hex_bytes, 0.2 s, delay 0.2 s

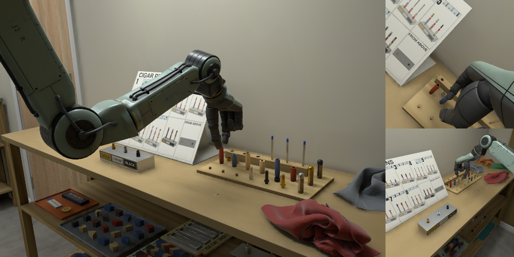R 71 309 1019, 2 100 4, 52 -5 85, 11, tips 20 35 148, 21 78 150, 8 52 89, -13 48 80. Camera 414, -1 26 97, 100 4 0

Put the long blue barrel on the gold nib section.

5B58707ED80980487BE73800800800800800800800800800800800800
